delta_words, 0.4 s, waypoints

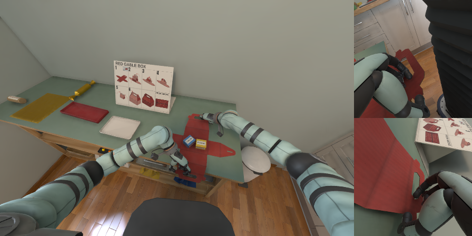R 181 572 487, 11 89 43, -84 -15 53, 19, tips 13 18 91, 14 60 92, 5 38 53. L 6 570 171, -10 91 -41, -97 -1 24, 21, tips 14 -16 91, 14 -62 91, 5 -37 56. Base. Head 4 44. Camera 597, 0 75 67, 100 1 0

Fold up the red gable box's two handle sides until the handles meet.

R left 5 up 16 near 12 tipaway 17 tipright 4 close 15t502509497i502489495m500500500 L right 3 up 16 away 12 tipnear 8 tipleft 2 close 15t500496499i500504499m500500501 B500500500
